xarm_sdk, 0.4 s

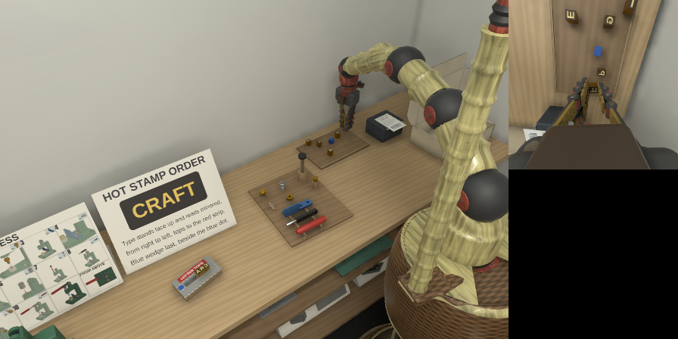R 821 -94 79, 0 -1 -100, 94 35 0, 19. Base. Camera -419 681 1113, 72 -20 -66, -34 -94 -9
arm.set_servo_cartesian([821.0, -93.9, 78.5, 180.0, 0.4, 110.6])
arm.set_gripper_position(120)
base.move(0.0, 0.0, 0.0)

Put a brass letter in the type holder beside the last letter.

arm.set_servo_cartesian([821.6, -93.9, 85.0, 180.2, 0.3, 110.6])
arm.set_gripper_position(1)
base.move(0.1, 0.1, 0.0)
